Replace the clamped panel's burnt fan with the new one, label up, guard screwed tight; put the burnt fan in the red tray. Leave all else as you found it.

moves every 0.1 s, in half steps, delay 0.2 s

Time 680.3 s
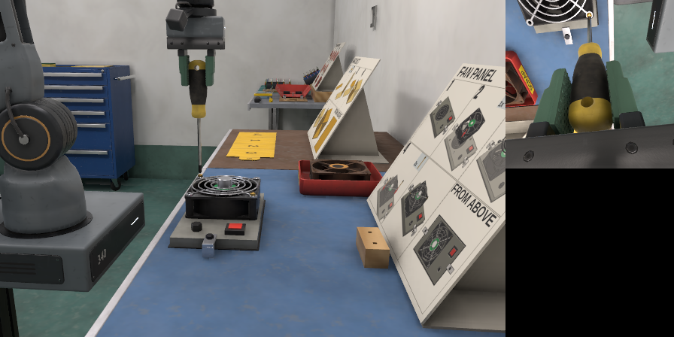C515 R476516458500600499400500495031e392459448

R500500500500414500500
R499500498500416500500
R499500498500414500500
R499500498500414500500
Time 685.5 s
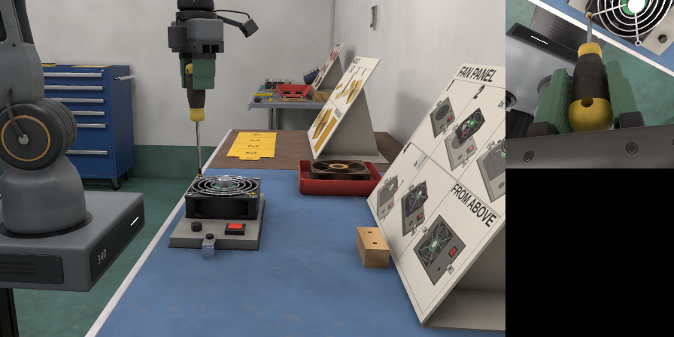C515 R476517458501600500554499416031e392459448

R500506500500556500500
R500508500500556500500
R504508499501554502500
R504508499501554502500
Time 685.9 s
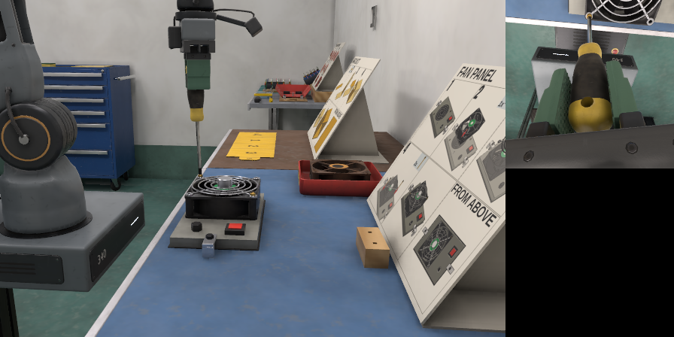C515 R476517458501600500517499401031e392459448

R500508500500556500500
R498506501499556498500
R500506500500556500500
R500506500500554500500
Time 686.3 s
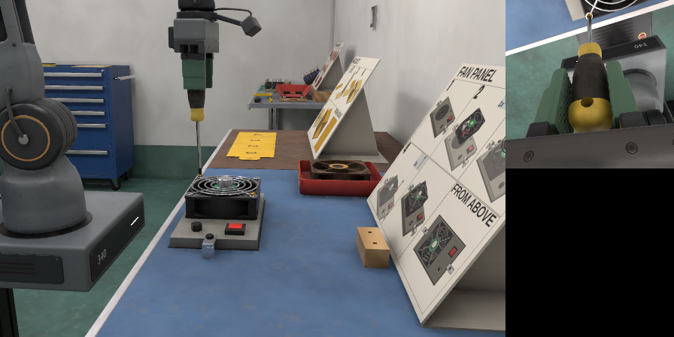C515 R476517458500600500477500403031e393459448

R500508500500554500500
R500508500500556500500
R500508500500550500500
R500506500500534500500
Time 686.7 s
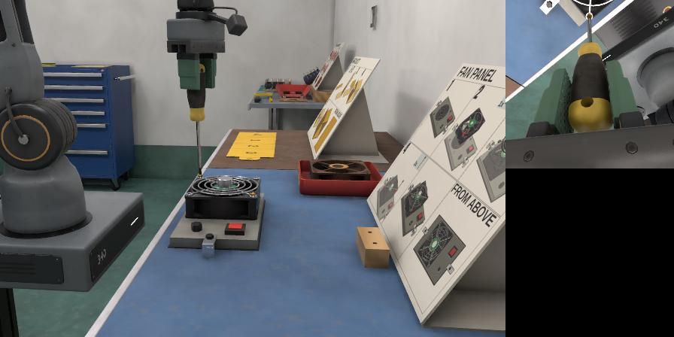C515 R476517458500600500442500419031e393459448

R500508500500524500500
R500508500500520500500
R500508500500520500500
R500506500500520500500
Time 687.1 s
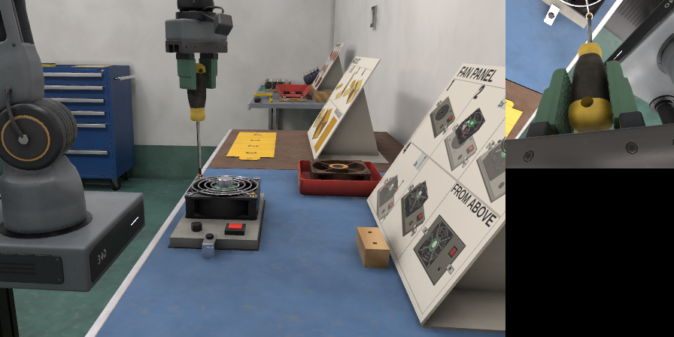C515 R476517458500600499425500434031e393459448

R500508500500520500500
R500500500500496500500
hold
hold
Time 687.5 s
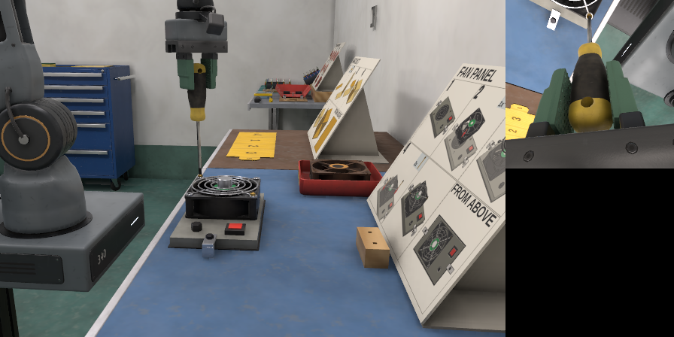C515 R476517458501600499418500443031e392459448

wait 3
R500506500
R500510500
R502514499
hold
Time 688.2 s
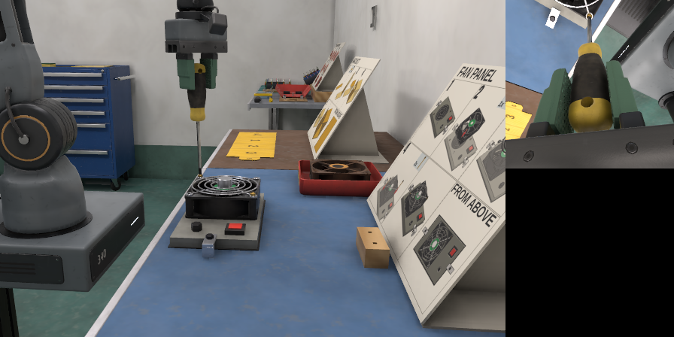C515 R476517458501600499421500439031e392459448

hold
R500514500500502500500
R500512500500504500500
R500512500500506500500
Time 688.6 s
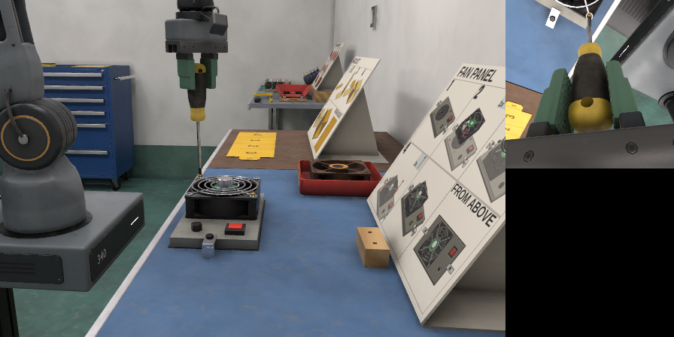C515 R476517458500600500421500439031e393459448

R500512500500506500500
R500512500500508500500
R500512500500508500500
R500512500500508500500
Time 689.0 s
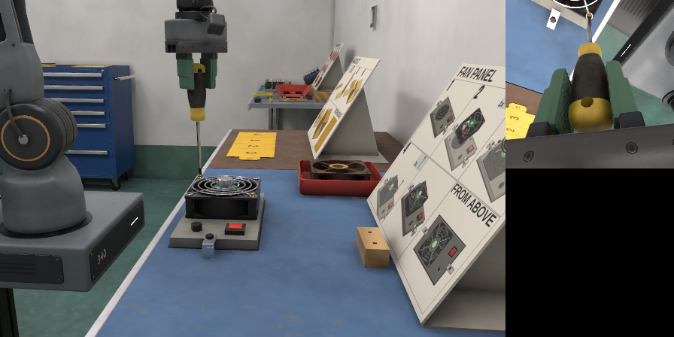C515 R476517458501600500418500442031e392459448

R500512500500508500500
R500512500500508500500
R504512499501508502500
hold
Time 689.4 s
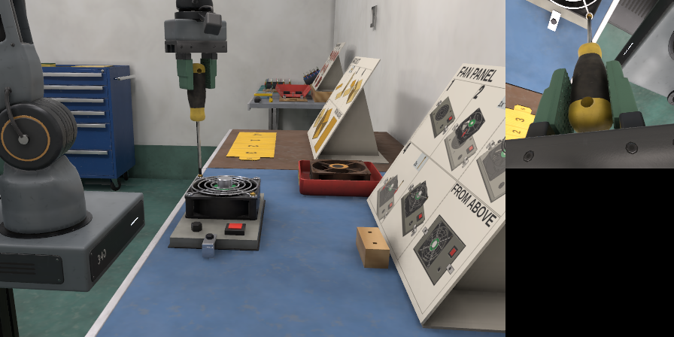C515 R476517458501600499416500446031e392459448

hold
R498512501499504498500
R498512501499506498500
hold
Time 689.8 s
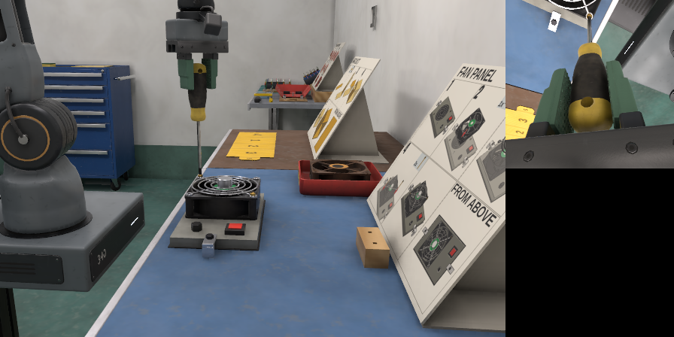C515 R476517458500600500415500448031e393459448

R500512500500506500500
hold
hold
R504512499501504502500
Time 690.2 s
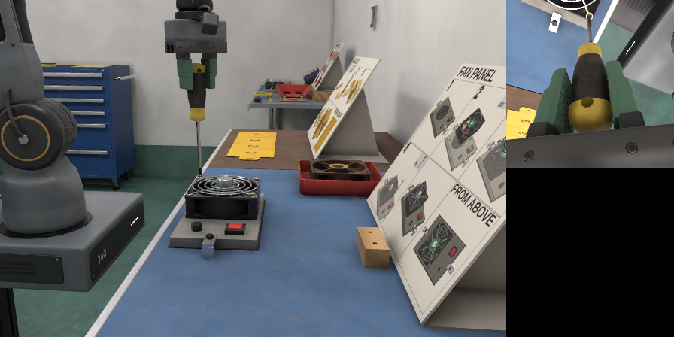C515 R476517458501600500414501449031e392459448

R504512499501506502500
hold
R500512500500508500500
R500512500500510500500
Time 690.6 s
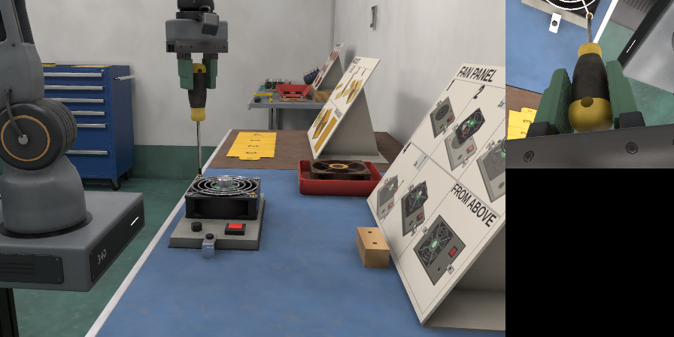C515 R476517458500600500413500451031e393459448

R501512502498510501500
R501512502498510501500
R500512500500510500500
R500512500500510500500
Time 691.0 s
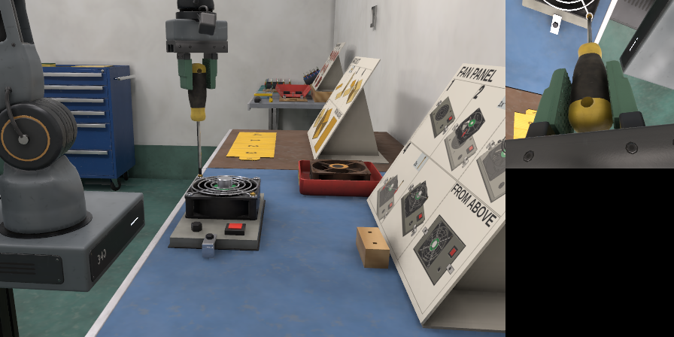C515 R476517458500600499411500455031e393459448

R500512500500510500500
R500512500500510500500
R500512500500510500500
R500512500500510500500
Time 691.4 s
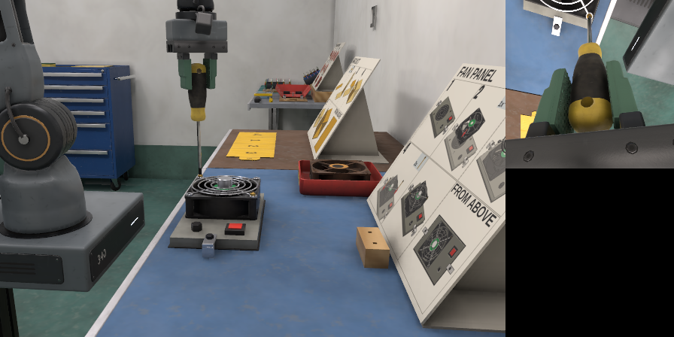C515 R476517458500600499409500459031e393459448

R500512500500510500500
R500512500500510500500
R504512499501510502500
R504512499501510502500
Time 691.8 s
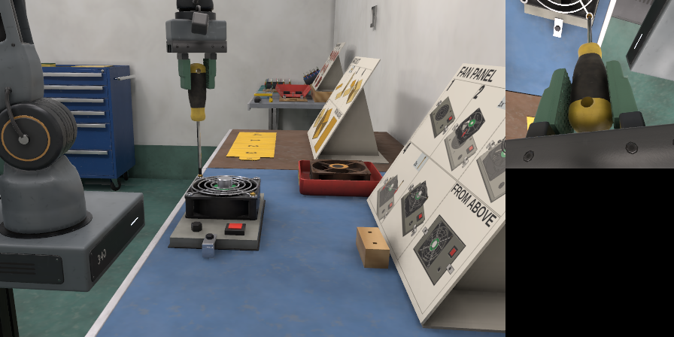C515 R476517458501600499407500464031e392459448

R500512500500510500500
R498512501499510498500
R500512500500510500500
R500512500500510500500
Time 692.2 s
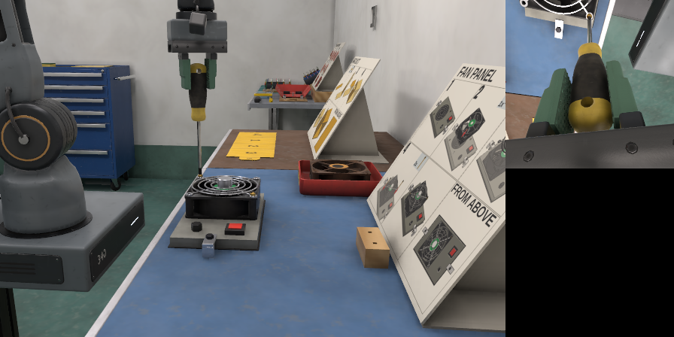C515 R476517458500600499405500468031e393459448

R500512500500510500500
R500512500500510500500
R504512499501510502500
R504512499501510502500
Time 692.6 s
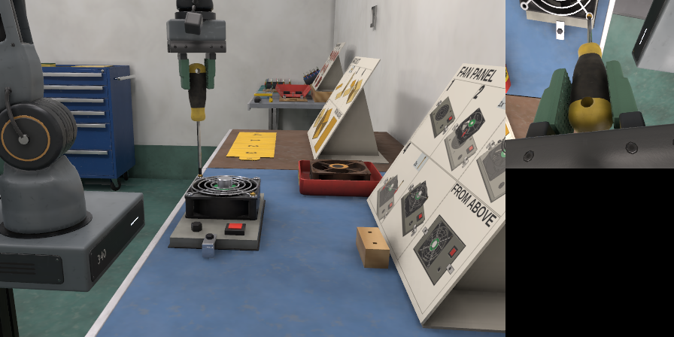C515 R476517458501600499404500473031e392459448

R500512500500512500500
hold
R500512500500508500500
hold
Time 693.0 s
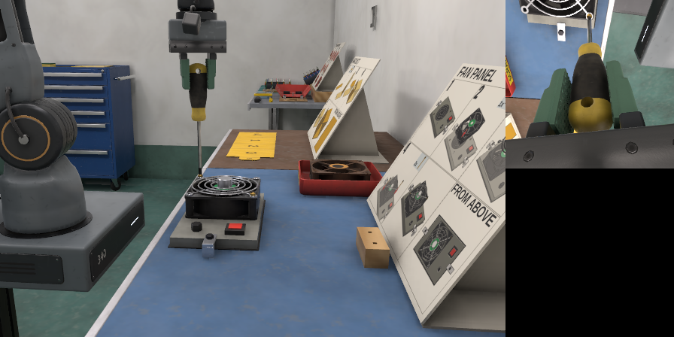C515 R476517458500600499402500478031e393459448

hold
R500500500500500500500
R500504500
R500504500500500500500
R502500499
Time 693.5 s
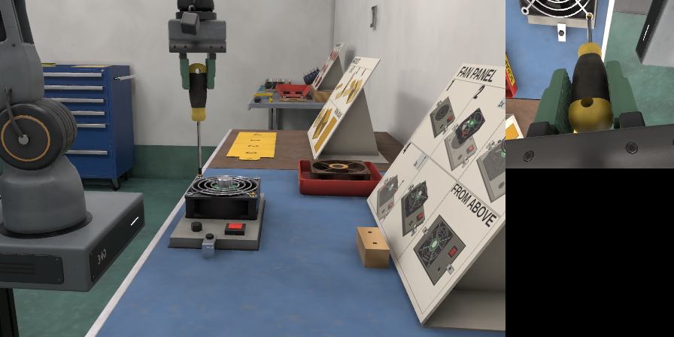C515 R476517458500600499402500479031e392459448

R502494499500498500500
R500486500
R498480501
R497486499
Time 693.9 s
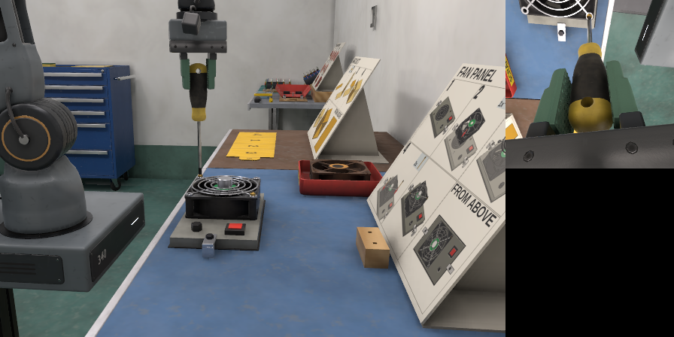C515 R476517458500600499402500478031e393459448

R499492498
hold
R500498500
hold
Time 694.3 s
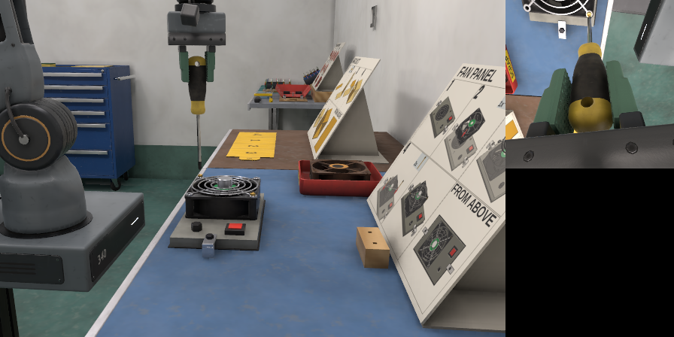C515 R476514458500600499403500478031e392459448

hold
R502496499500494500500
R506490500500484500500
R509484496500476500500
R512482493501470502500
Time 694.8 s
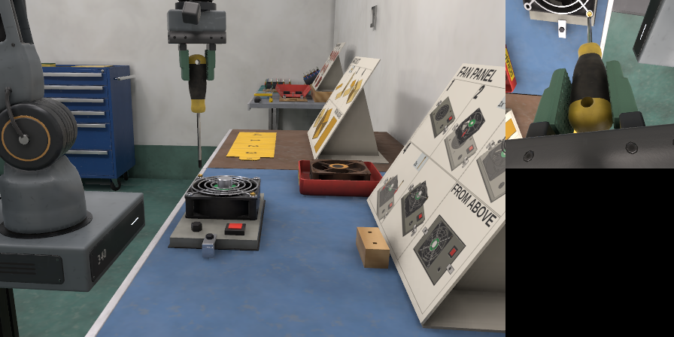C515 R476513458500600499403500474031e392459448

R514480492501466502500
R510482494500464500500
R511488489500464500500
R515496483501466502500
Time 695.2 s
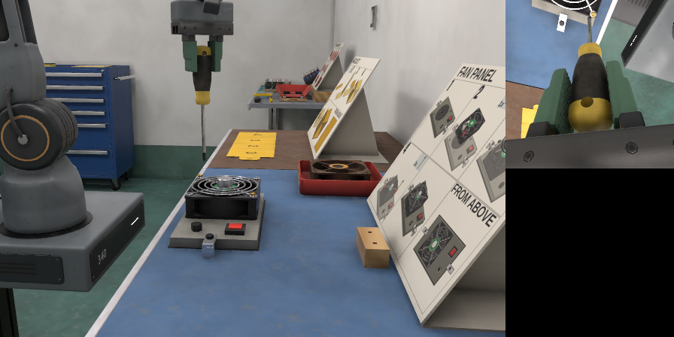C515 R479509457500600500412500453031e395459449

R523500481501466504500
R523500481501466504500
R521500481501466504500
R522500485500466504500
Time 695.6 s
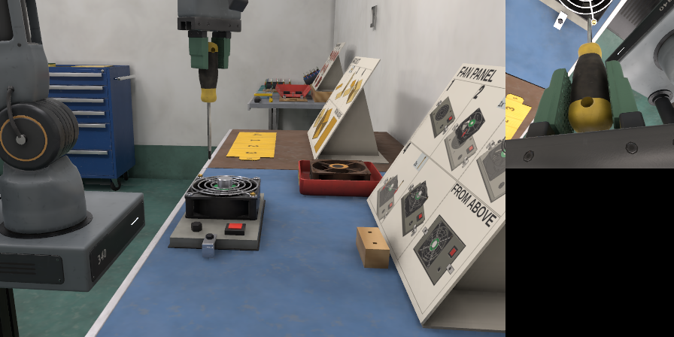C515 R482508453498600500427499432031e398458449

R520498486499466503500
R520498484501466502500
R521498483501466504500
R521498483501466504500
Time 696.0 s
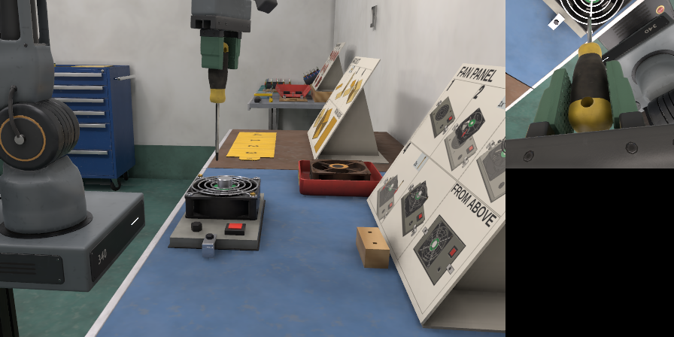C515 R487508450496600500447497415031e404458450

R520500486501466504500
R517500489501466502500
R518502487501466502500
R522500485501466504500
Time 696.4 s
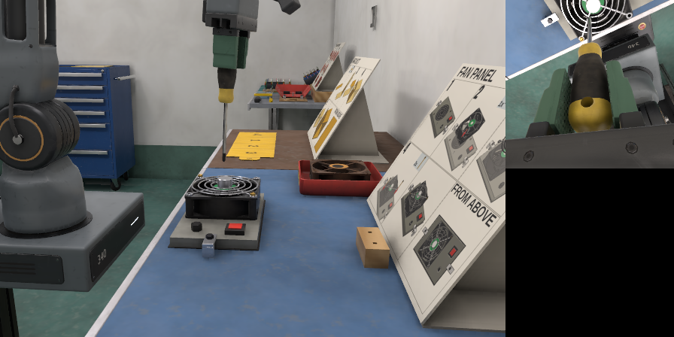C515 R491508447493600500470497405031e410458450

R520500484501468504500
R518502485501466502500
R516502485501466502500
R520504490500466504500
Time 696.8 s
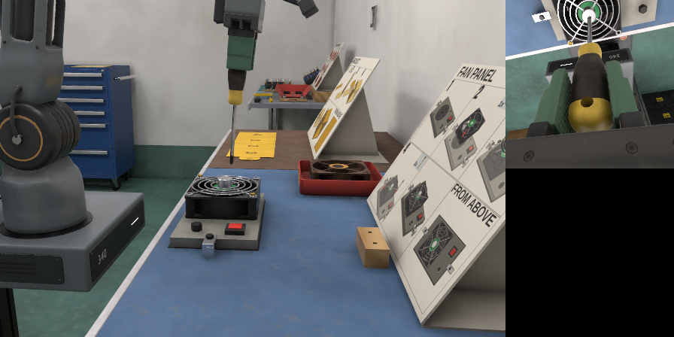C515 R496508444491600499495498400031e415458449

R520502490500466504500
R518500487501466504500
R517500487501466502500
R519502488501466504500
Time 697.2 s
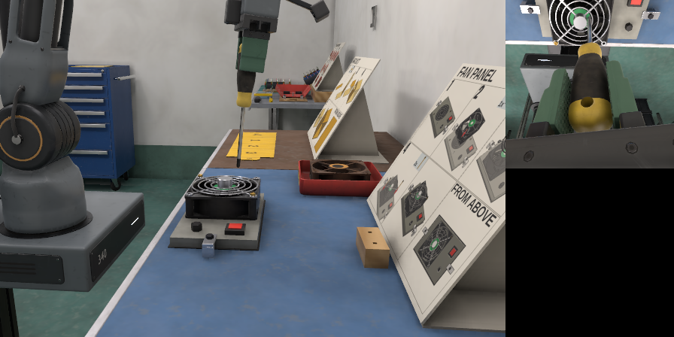C515 R500509441489599496521499402031e420459449

R521502492498466505500
R523504493494468507500
R526506494492468507500
R532506494491470510500
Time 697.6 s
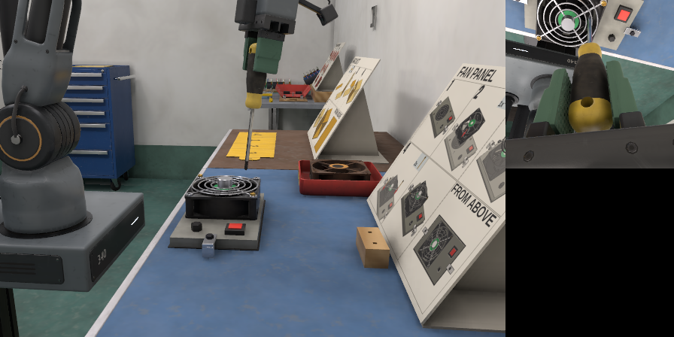C515 R504509439487599493545499411031e425460448

R533508496489470511500
R531510497489470511500
R526510496489468511500
R525512497489468511500
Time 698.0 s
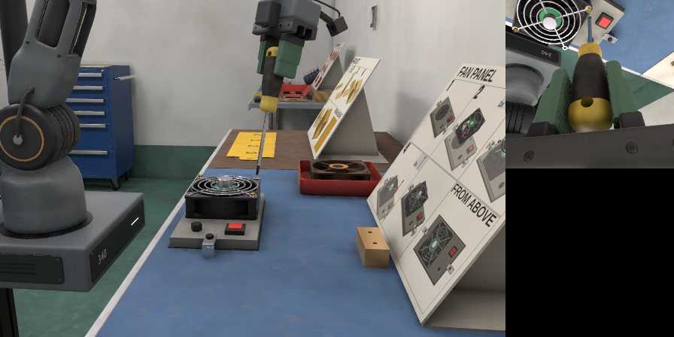C515 R511511438482597482564498423031e434463449

R523514498488470509500
R522514496488470509500
R522512496489468511500
R522512496489470511500
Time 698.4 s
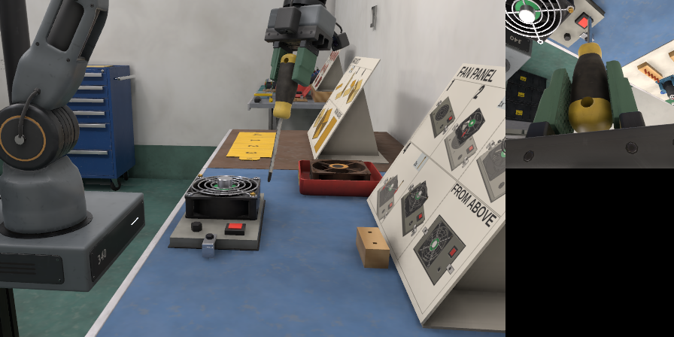C515 R516514437481593470581497441031e440465450

R517518494488472509500
R515524490488476507500
R517534487486482508500
R512540482485486506500
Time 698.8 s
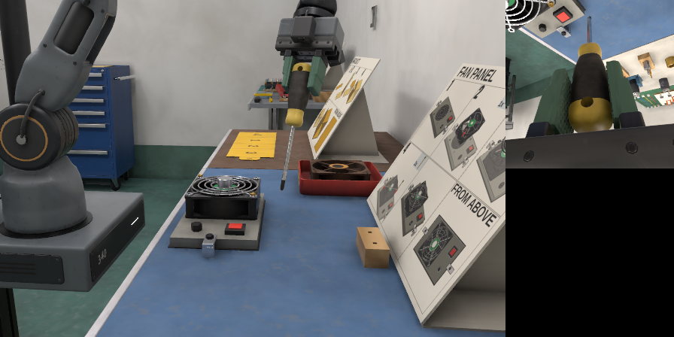C515 R520517436482589458592500460031e444468452

R512546480484488504500
R514548480484490504500
R514552480484490504500
R511550483484490504500
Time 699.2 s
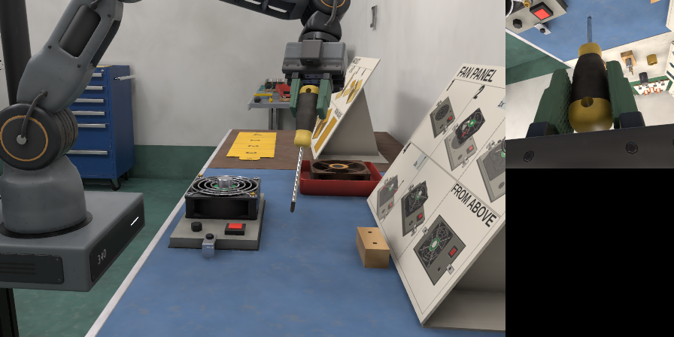C515 R523526432483583446595500470031e447469453

R506528489
R505512496496498501500
hold
hold
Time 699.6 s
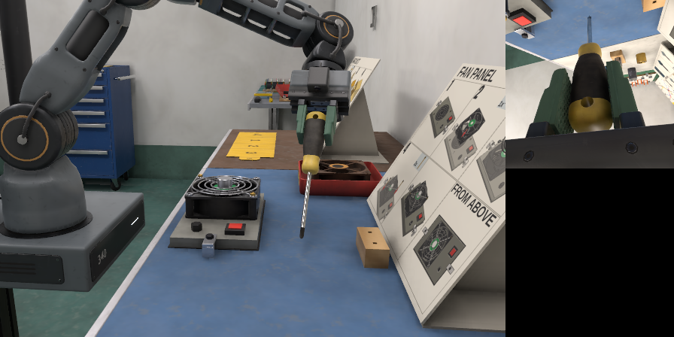C515 R525535429484577439597500475031e452472453

R505520490494496502500
R509540479489492504500
R512544480487492505500
R506530487490494502500
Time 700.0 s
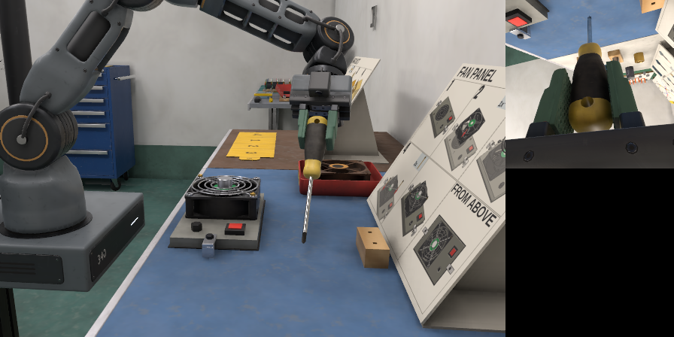C515 R526538428485575436597500477031e453473453

R502514493496496500500
hold
hold
hold
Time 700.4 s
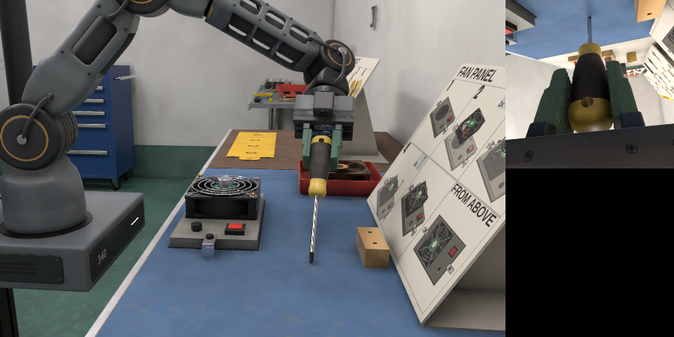C515 R527543425486571431598500481031e456475454

R501504504498500501508
R501508504
R502508506502500499500
R503510507506500500500
R504512509508500499500
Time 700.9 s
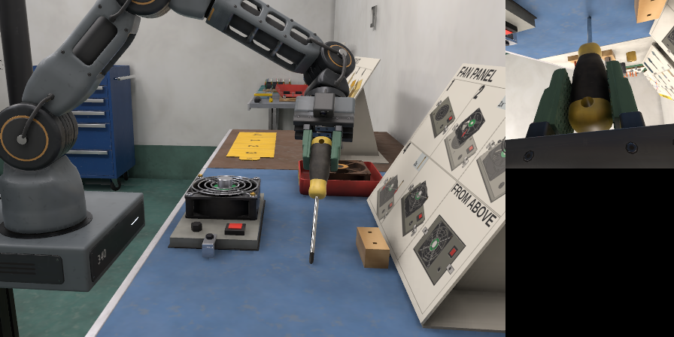C515 R527544426486570430598500481031e456476454

R505516513508500499500
R502514512509500496500
R501512513509500496500
R502512512510500498500
